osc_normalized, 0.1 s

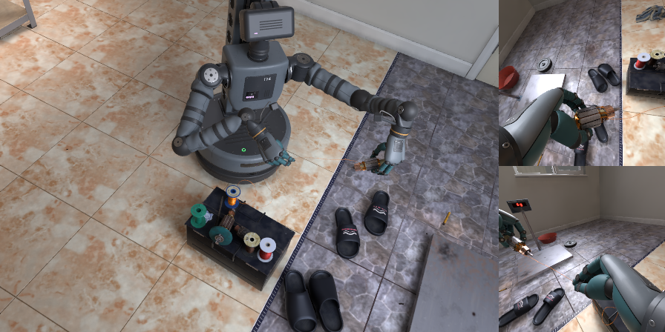R 412 32 435, 18 70 -69, 98 -13 13, 0, tips 17 44 125, 26 50 126, 7 48 126, -10 43 56, -22 42 51. L 527 303 488, -30 -14 -94, -95 17 28, 35, tips 16 -22 124, 24 -73 125, 5 -70 125, -10 -43 56, -22 -42 51. Camera 1254 -508 1595, -57 26 -78, 29 95 11

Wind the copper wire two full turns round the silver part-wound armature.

[0.000, 0.000, 0.000, 0.000, 0.000, 0.000, 1.00, 0.000, 0.000, 0.000, 0.000, 0.000, 0.000, 0.000, 0.000, 0.000, 0.000, 0.000, 0.000, 0.000, 0.000, 0.000, 0.000, 0.000, 0.000, 0.000, 0.000, 0.000, 0.59, 0.000, 0.000, 0.000, 0.000, 0.000, 0.000, 0.000, 0.000, 0.000, 0.000, 0.000, 0.000, 0.000, 0.000, 0.000]
